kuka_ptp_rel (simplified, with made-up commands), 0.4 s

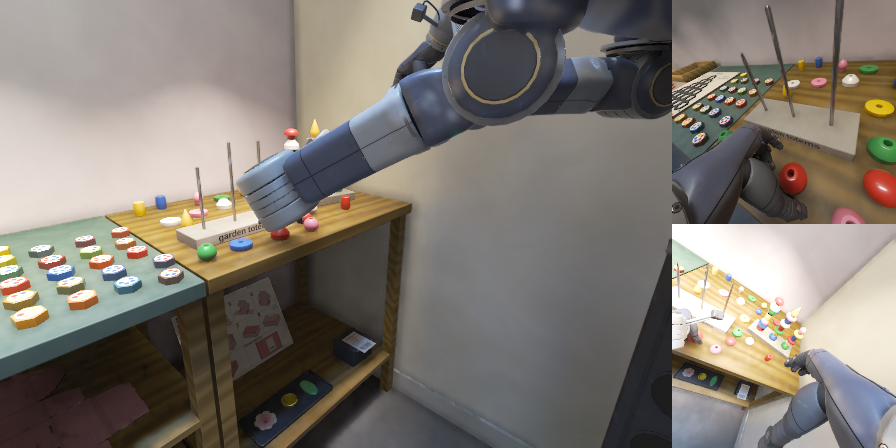R joints -63 90 50 101 -76 -98 -31, 485 -91 1173, 0 0 -100, 100 0 0, 96, tips 15 -12 123, 21 106 124, 4 106 125, -13 107 122, -28 104 102. L joints 30 61 -80 77 18 -83 113, 638 190 891, 32 -19 -93, -50 -86 0, 57, tips 15 2 125, 15 -95 126, 6 -44 74, -10 -40 66, -22 -39 60. Torso joints 586. Base. Camera -136 574 1172, 77 -56 -32, -58 -81 1

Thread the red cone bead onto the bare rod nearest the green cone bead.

L: PTP_REL {A1 -0.19, A2 -0.85, A3 -0.33, A4 -0.87, A5 -0.78, A6 1.00, A7 0.32}
L: GRIP(50.8)
L: SET_thumb({thumb_x 0.0, thumb_y -6.9, thumb_z 0.0})
L: SET_index({index_x 0.0, index_y 8.2, index_z 0.0})
